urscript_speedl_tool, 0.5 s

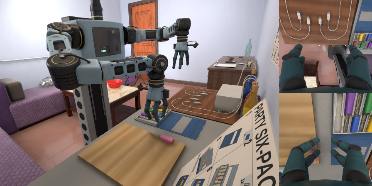R 56 304 555, -1 100 1, 60 0 80, 28, tips 19 -22 131, 19 22 131, -19 22 131, -19 -22 131. L 243 154 898, 0 100 0, -57 0 -82, 112, tips 19 66 131, 19 -66 131, -19 -66 131, -19 66 131. Base. Camera 1140, -2 34 94, 100 5 0

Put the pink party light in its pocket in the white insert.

speedl(in_tool([-0.101, -0.067, 0.042, 0.00, -0.01, 0.02]), a=5) # right
rq_move(190) # right
set_thumb([0.000, 0.000, 0.000]) # right
set_index([0.000, 0.000, 0.000]) # right
set_middle([0.000, 0.000, 0.000]) # right
set_ring([0.000, 0.000, 0.000]) # right
speedl(in_tool([0.000, 0.000, 0.000, 0.00, 0.00, 0.00]), a=5) # left
rq_move(0) # left
set_thumb([0.000, 0.000, 0.000]) # left
set_index([0.000, 0.000, 0.000]) # left
set_middle([0.000, 0.000, 0.000]) # left
set_ring([0.000, 0.000, 0.000]) # left
set_base([0.000, 0.000, 0.000])
